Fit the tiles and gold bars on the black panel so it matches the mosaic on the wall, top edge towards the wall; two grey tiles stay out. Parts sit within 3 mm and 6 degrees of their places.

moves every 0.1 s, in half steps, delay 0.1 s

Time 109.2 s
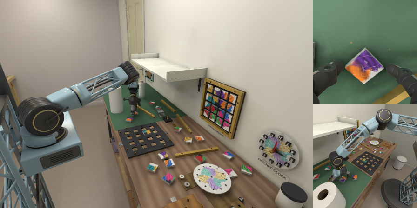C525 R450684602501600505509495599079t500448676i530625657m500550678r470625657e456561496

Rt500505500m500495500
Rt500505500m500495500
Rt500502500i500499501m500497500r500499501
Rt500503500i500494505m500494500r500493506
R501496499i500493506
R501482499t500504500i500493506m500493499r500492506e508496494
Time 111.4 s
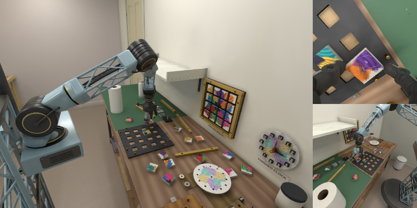C525 R490670537501600505528495596072t500452676i530607671m500547678r470606671e484528447

R568510391499510501500e524486419
R561524402499510501500e522498434
R551532422499508501500e520506451
R535532446e515512468
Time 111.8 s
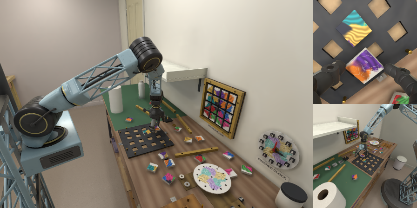C525 R504673516501600505535494593072t500452676i530607671m500547678r470606671e489524430

R522526466499504499500e510512482
R510516482e505508494
hold
hold
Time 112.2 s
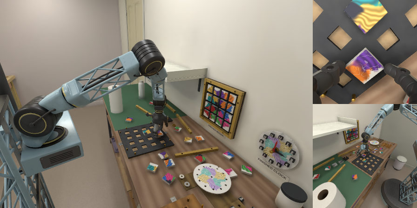C525 R508678509501600505537495593072t500452676i530607671m500547678r470606671e492527425

hold
R499504499
R499508499
R499512499499500499500
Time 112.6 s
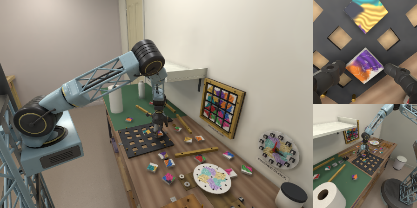C525 R508678509502600505537495593072t500452676i530607671m500547678r470606671e492527426

R500512500
R500510500
R501508499
hold
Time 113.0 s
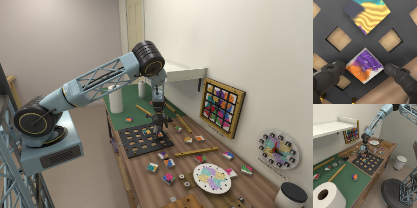C525 R508681509502600504537496593072t500452676i530607671m500547678r470606671e492528427

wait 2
Rt500502500m500497500
Rt500499500m500499500
Rm500501500
Rt500499500
Rt500499500m500501500
Rt500498500m500501500
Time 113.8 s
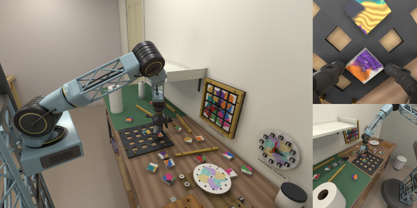C525 R508681509502600504537495593074t500450676i530607671m500548678r470606671e492528427

Rt500497500m500502500
Rt500498500i500506496r500506496
R500492500i500512492r500512492
R500476500i500514490r500514490
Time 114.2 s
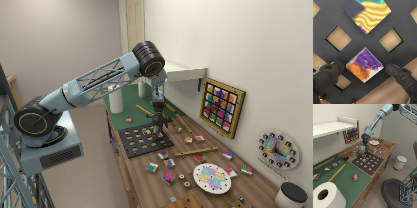C525 R508681509502600504537495593078t500448676i530609669m500549678r470608669e492528427

R501460493i500511491r500512491
R503452481i500507494r500508494
R508458461i500505496r500505496
R514470443500502503500e498474445
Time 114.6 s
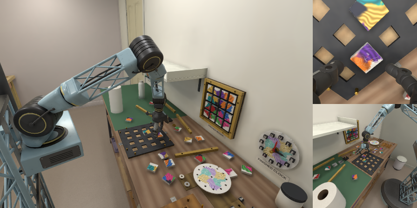C525 R508672506503600504537495593078t500448676i530620661m500550678r470623659e490523424

R520486421500504503500r500501499e501480433
R526494402500504500500e499480426
R525500391500504500500e497478422
R525498388500504500500e496480421
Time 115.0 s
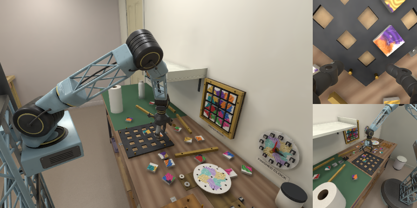C525 R513669486502600505540495592078t500448676i530625657m500550678r470624657e489516407

R528500388500504500500e493484421
R526500389500504500500e490486421
R526500389500504500500e490488421
R526500389500504500500e489490423
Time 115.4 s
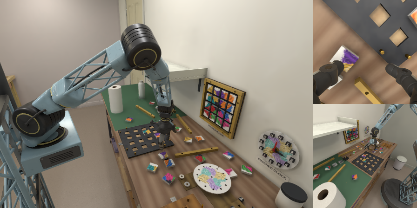C525 R518669465502600505542495591078t500448676i530625657m500550678r470624657e487513394

R525506397499504501500e489496431
R522516410499504501500e494504444
R517522432499504499500e499510459
R510526456e504512477
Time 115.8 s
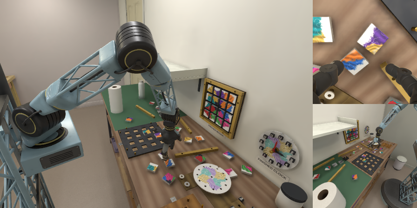C525 R523672444502600505544495589078t500448676i530625657m500550678r470624657e485512379

R504520477e505510491
R502510491e503504500
Re501500501
hold
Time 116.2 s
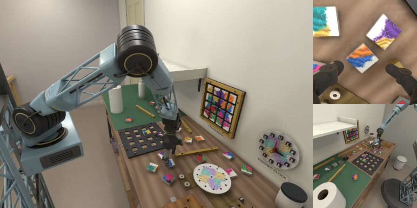C525 R524675440503600505545495589078t500448676i530625657m500550678r470624657e486514376

hold
R497512497t500496500m500503500
R496524496
R497532497m500503500
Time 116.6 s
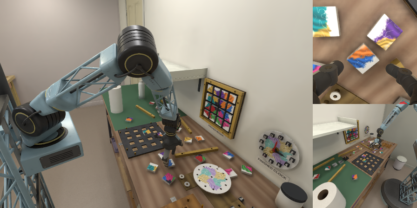C525 R524677439503600504545495589081t500447676i530625657m500551678r470624657e487515376

R499532499
R499526499
R500518500
hold
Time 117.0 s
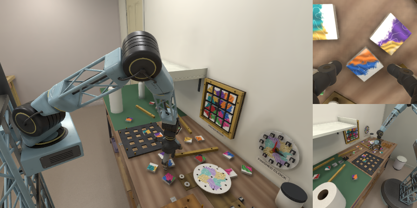C525 R523683439503600504545495589085t500445676i530625657m500553678r470624657e489518378

hold
R499500501
hold
R500500500t500502500m500498500
